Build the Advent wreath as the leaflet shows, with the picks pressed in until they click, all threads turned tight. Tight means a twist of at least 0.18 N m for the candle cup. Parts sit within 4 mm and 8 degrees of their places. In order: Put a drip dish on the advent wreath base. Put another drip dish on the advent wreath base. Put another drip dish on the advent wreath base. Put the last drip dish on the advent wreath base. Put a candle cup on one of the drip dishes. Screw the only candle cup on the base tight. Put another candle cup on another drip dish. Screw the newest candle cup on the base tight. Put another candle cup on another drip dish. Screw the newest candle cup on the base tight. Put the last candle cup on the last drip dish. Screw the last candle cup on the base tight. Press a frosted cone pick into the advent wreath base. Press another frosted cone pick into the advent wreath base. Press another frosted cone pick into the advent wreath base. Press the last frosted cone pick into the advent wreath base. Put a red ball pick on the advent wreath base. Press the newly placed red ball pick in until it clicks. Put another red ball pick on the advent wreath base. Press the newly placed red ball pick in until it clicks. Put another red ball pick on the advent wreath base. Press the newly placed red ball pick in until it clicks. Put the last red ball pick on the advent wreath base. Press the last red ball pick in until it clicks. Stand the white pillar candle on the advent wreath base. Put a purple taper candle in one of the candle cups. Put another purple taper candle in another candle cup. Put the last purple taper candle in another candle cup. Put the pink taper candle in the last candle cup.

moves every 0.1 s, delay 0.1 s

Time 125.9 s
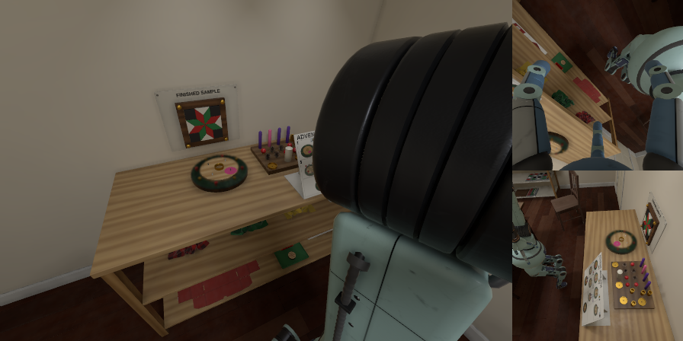C537 R592597325500600500430499429142t500418647i571541647m429541647e526511273

hold
R500498500
R500493500e500493500
R500486500e501484499
R500479501e501479499
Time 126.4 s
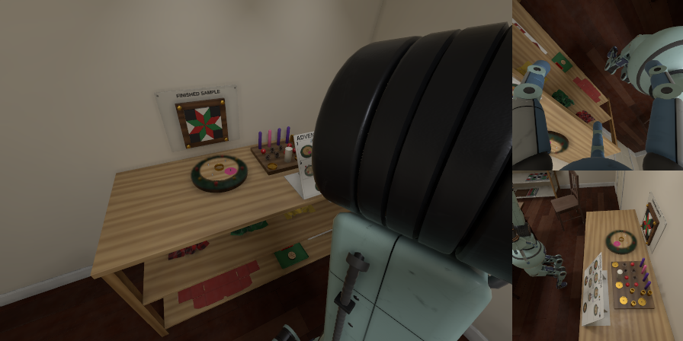C537 R592597325500600500430499429142t500418647i571541647m429541647e525512273

R499474501e500479498
R499474500e500479498
R500478500e501479499
R500480500e501478500
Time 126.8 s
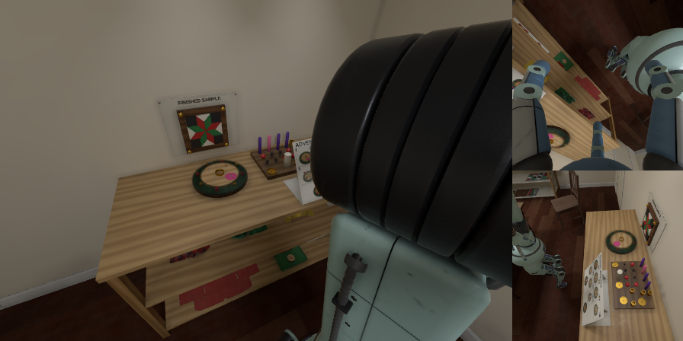C537 R591595325500600500430499429142t500418647i571541647m429541647e525512273

R500479501e501477499
R499479501e501477499
R500480500501500501500e502477499
R500481499e502476500
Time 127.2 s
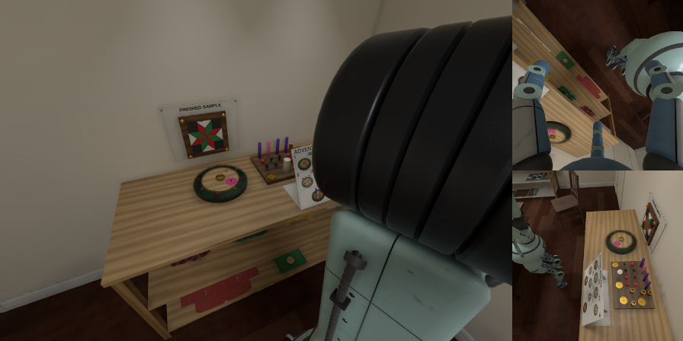C537 R591595326499600500430499429142t500418647i571541647m429541647e526510273

R501481499e502476499
R499482501e503476499
R498488502501500501500e504477500
R498495502
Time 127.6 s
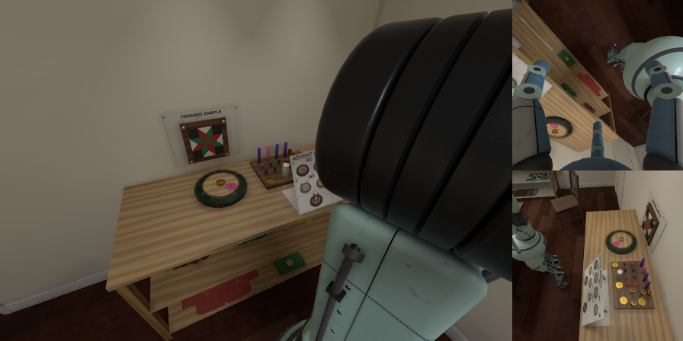C537 R590597327498600501430500429142t500418647i571541647m429541647e526511273

hold
hold
hold
R500499500
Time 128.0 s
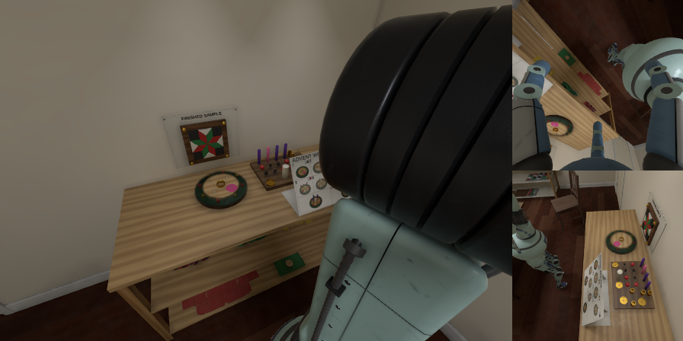C537 R589598327497600502430499429142t500418647i571541647m429541647e526510274

hold
hold
hold
hold
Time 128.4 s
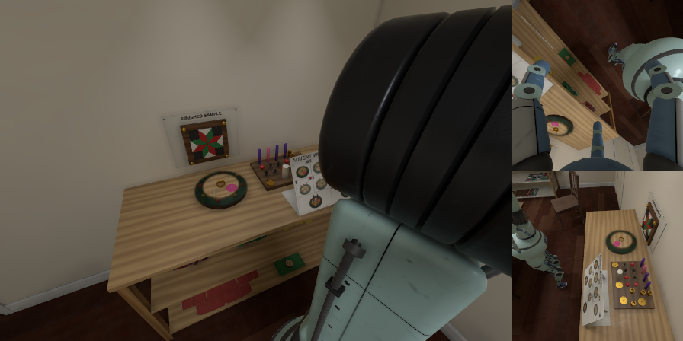C537 R589598327498600502430499429142t500418647i571541647m429541647e526510273

hold
hold
hold
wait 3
B505496494
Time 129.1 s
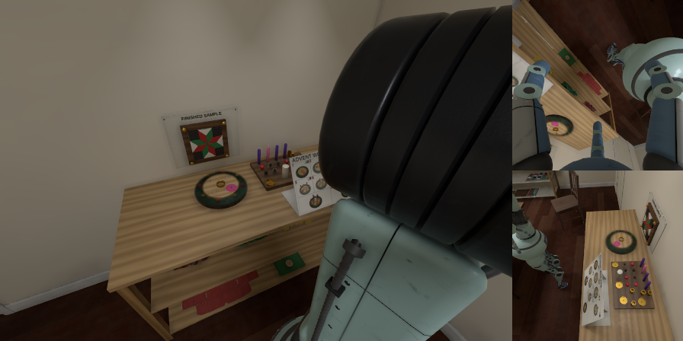C537 R589598327498600502430499429142t500418647i571541647m429541647e526510273

B514490483
B524482471
B532475461
B539470453
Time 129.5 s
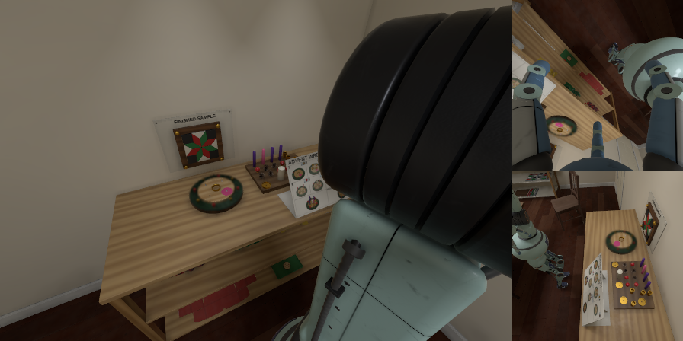C536 R589598327497600502430500429142t500418647i571541647m429541647e526510277

B543467448
B544465445
B544464445
B542466447
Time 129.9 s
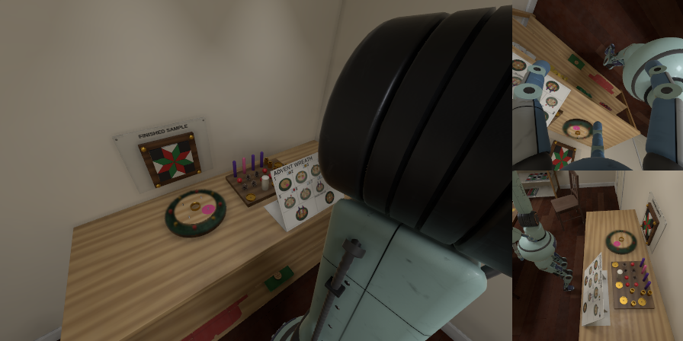C537 R590598327498600502430500429142t500418647i571541647m429541647e526510276

B537470453
B530477463
B522483472
B513490484
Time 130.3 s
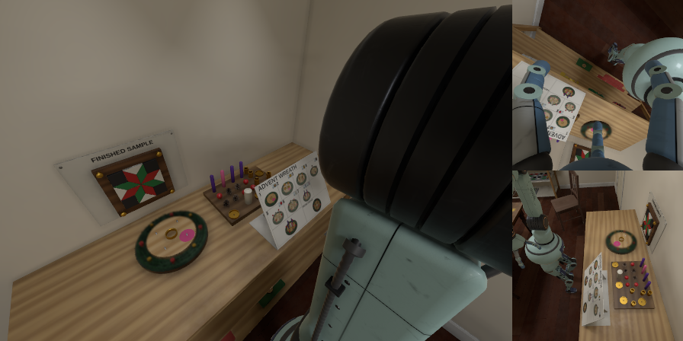C537 R589598327498600501430499429142t500418647i571541647m429541647e527510272

hold
hold
hold
hold
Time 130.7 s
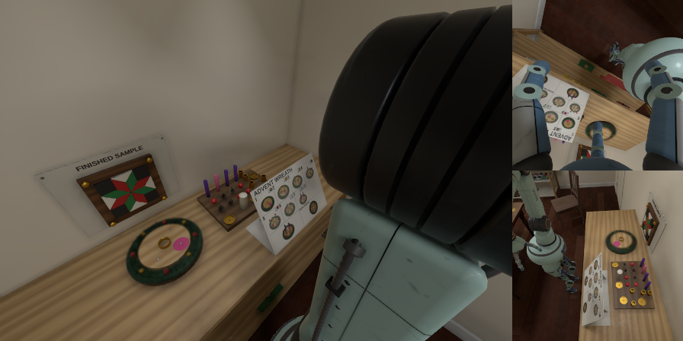C537 R589598327498600501430499429142t500418647i571541647m429541647e526510273

hold
hold
hold
hold
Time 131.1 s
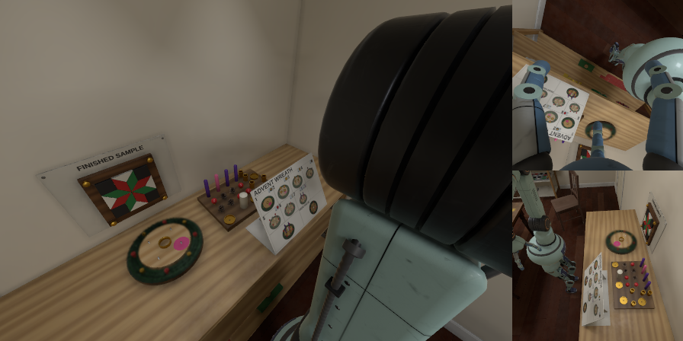C537 R589598327498600502430499429142t500418647i571541647m429541647e526510273

R496500501500496500500t500509500i492495500m508495500
R490501503500490499500t500512500i490494500m510494500
R481501505500480499500t500511500i490495500m510495500
R472501507500472499500t500508499i491495499m509495499
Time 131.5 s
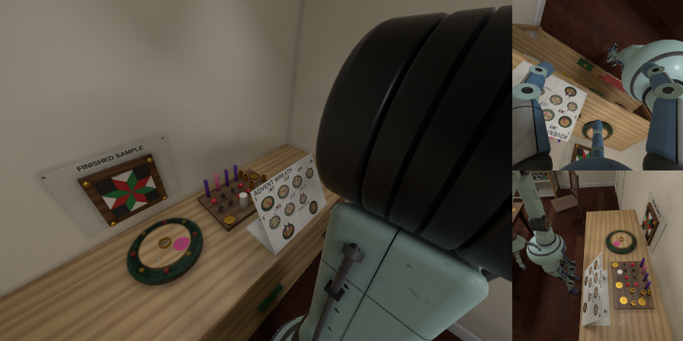C537 R586598328498600501438500422128t500428647i562536647m438536647e525510271

R462502510500467499500t500506500i491495500m509495500
R454503512500466500500t500505500i491494500m509494500
R451503513500466500500t500506500i490494500m510494500
R450503514500466500500t500507500i490494500m510494500
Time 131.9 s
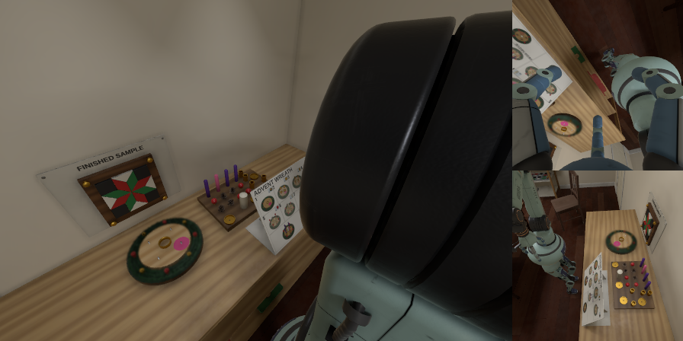C537 R569599332499600500483500402107t500435647i552530647m448530647e522510263

R450503514500466500500t500508500i490495500m510495500
R449503513500466501500t500508500i490494500m510494500
R450503514500466501500t500508500i490494500m510494500
R450503515500466501500t500508500i496497500m504497500
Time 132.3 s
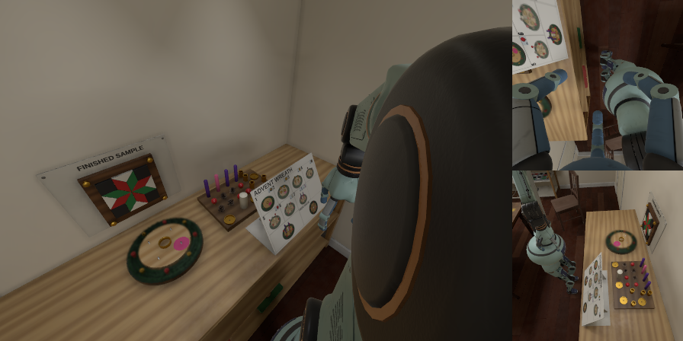C537 R551600337501600500527500404087t500443647i542524647m458524647e524511258

R450504516500466501500t500509500i496498500m504498500
R451505517501466501500t500511500
R452505519500466501500t500506499i489494498m511494498
R453505520500466502500t500504500i499499500m501499500
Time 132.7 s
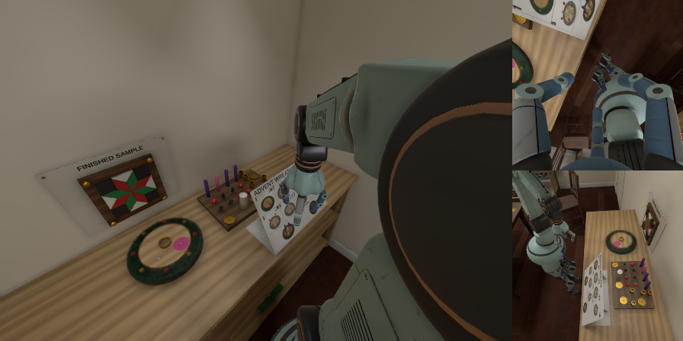C537 R527602345501600500576499435068t500456647i536521647m464521647e531509264

R453507522500466502500t500507499i492495498m508495498
R454508524500467501500t500502500i504502500m496502500
R456509526500466501500i503502500m497502500
R458509529500466501500i505503501m495503501
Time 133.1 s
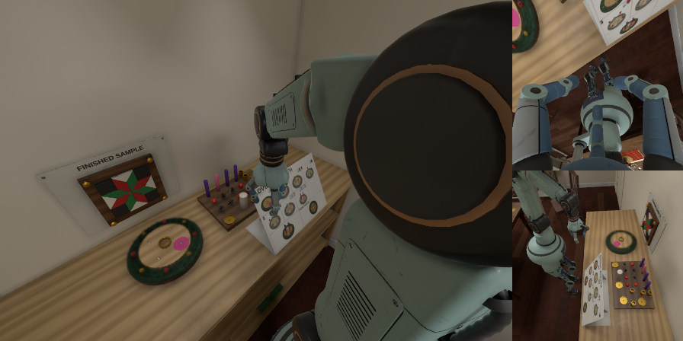C537 R509605353501600500597499474056t500461646i530517646m470517646e530509275

R459510531501466501500
R461512533501467501500
R464513536500466501500
R467515538500466501500
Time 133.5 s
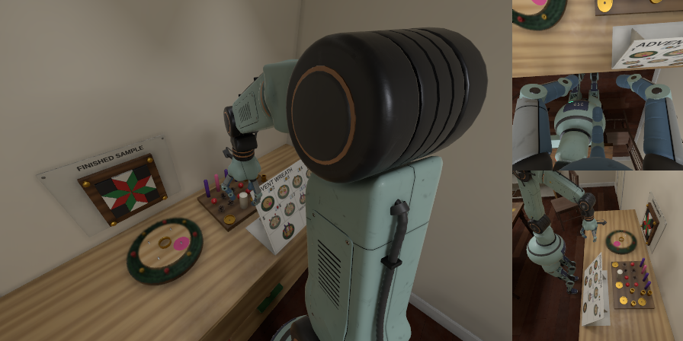C537 R489610367501600500595499531064t500460646i535520647m465520647e520514296

R469517538500466501500
R471520538501466501500
R474525537501466501500
R477531534501467501500
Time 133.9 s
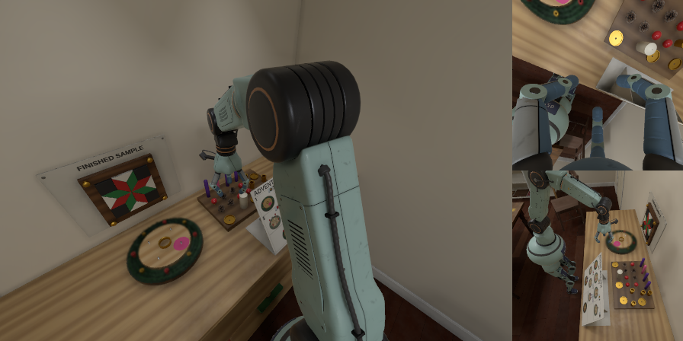C537 R476617383500600500567500574064t500460646i535520647m465520647e510523313

R481538530501466500500
R486543525501466500500
R492547520500466501500
R497549515500466501500
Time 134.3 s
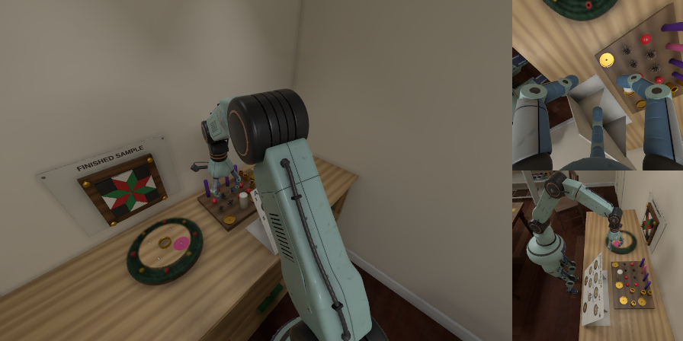C537 R468634395500600500522500598064t500460646i535520647m465520647e503535327

R501550511501466500500
R503550507501466500500
R504546505501466500500
R504540504501467500500
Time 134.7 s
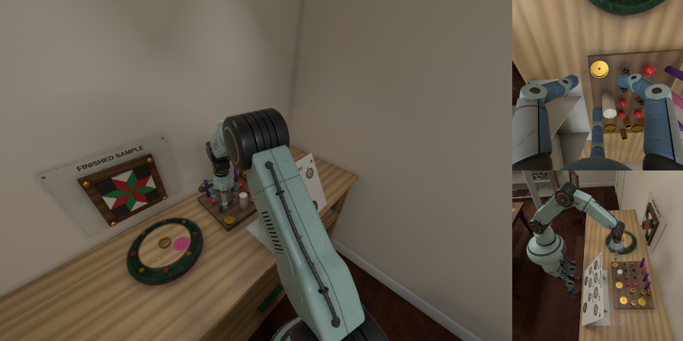C537 R468656399500600499471501596064t500460646i535520647m465520647e500545336

R504535503501472500500
R503529503500478500500
R503523503500485500500
R502518502500491500500
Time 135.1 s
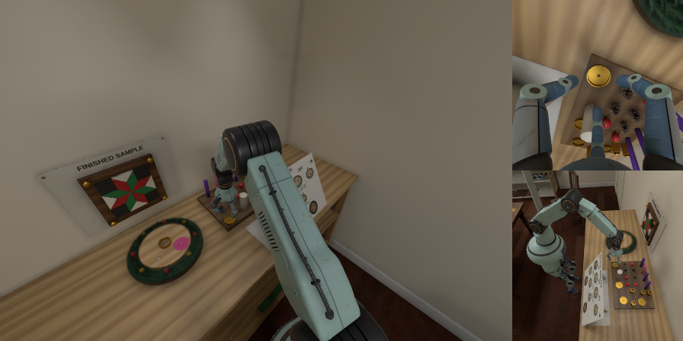C537 R470669401500600500439500579064t500460646i535520647m465520647e498551340

R501512501
R501507500
hold
R500501500
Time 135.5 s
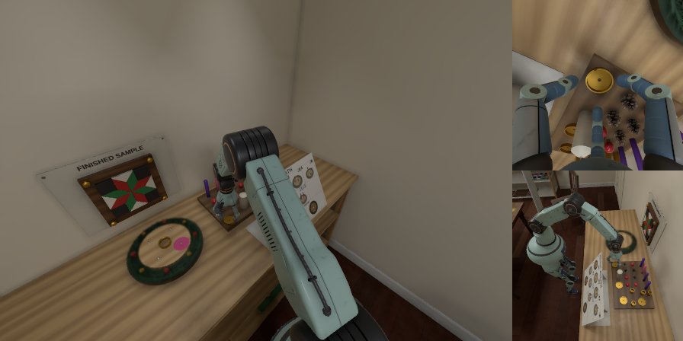C537 R470675401500600500432500574064t500460646i535520647m465520647e498555342

hold
hold
hold
R498501501
R497503502
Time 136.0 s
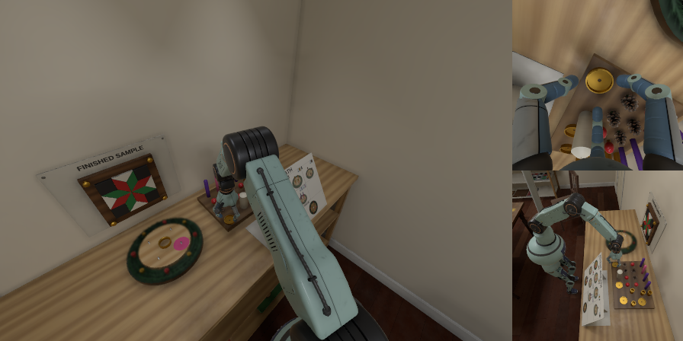C537 R470675401500600500432500574064t500460646i535520647m465520647e498555342

R496504502
R498504501
R500505500
R500505500
